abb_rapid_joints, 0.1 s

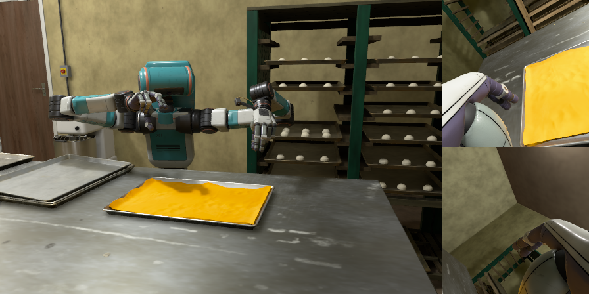R joints 120 34 -89 110 26 -33 68, 619 89 258, 67 45 -59, 31 55 78, 79, tips 15 0 122, 24 95 122, 6 95 123, -8 31 78, -18 32 71. L joints -50 99 86 105 81 -70 37, 567 413 146, 17 -12 -98, -97 -17 -14, 79, tips 15 -1 122, 24 -94 122, 6 -95 123, -9 -31 78, -18 -32 70. Torso joints 216. Camera 1800 401 424, -97 -9 -22, -8 100 -2
T_ROB_R: MoveAbsJ [120.3,34.5,-89.5,110.0,25.9,-33.2,67.6], vmax, fine, tool0;
T_ROB_R: g_MoveTo 79.4;
T_ROB_R: Set_thumb [15.1,0.4,122.2];
T_ROB_R: Set_index [23.9,94.6,121.8];
T_ROB_R: Set_middle [6.2,95.0,123.3];
T_ROB_R: Set_ring [-8.4,31.1,78.4];
T_ROB_R: Set_little [-18.5,32.2,70.7];
T_ROB_L: MoveAbsJ [-50.0,98.5,85.5,104.9,81.2,-69.7,37.4], vmax, fine, tool0;
T_ROB_L: g_MoveTo 78.9;
T_ROB_L: Set_thumb [15.3,-0.8,121.9];
T_ROB_L: Set_index [23.7,-94.4,121.8];
T_ROB_L: Set_middle [6.1,-95.0,123.0];
T_ROB_L: Set_ring [-8.5,-31.3,78.1];
T_ROB_L: Set_little [-18.1,-32.3,70.2];
Set_torso [215.8];

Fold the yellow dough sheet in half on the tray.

T_ROB_R: MoveAbsJ [122.2,31.6,-91.9,109.4,39.8,-41.7,72.8], vmax, fine, tool0;
T_ROB_R: g_MoveTo 78.9;
T_ROB_R: Set_thumb [15.0,0.5,122.2];
T_ROB_R: Set_index [23.9,93.6,121.5];
T_ROB_R: Set_middle [6.2,94.5,123.3];
T_ROB_R: Set_ring [-8.5,31.3,77.2];
T_ROB_R: Set_little [-18.2,32.4,71.2];
T_ROB_L: MoveAbsJ [-50.4,101.8,84.5,102.3,80.7,-70.7,33.8], vmax, fine, tool0;
T_ROB_L: g_MoveTo 78.5;
T_ROB_L: Set_thumb [15.1,-0.8,121.9];
T_ROB_L: Set_index [23.7,-94.0,122.4];
T_ROB_L: Set_middle [6.1,-94.0,123.0];
T_ROB_L: Set_ring [-8.6,-31.2,77.6];
T_ROB_L: Set_little [-18.2,-32.7,70.8];
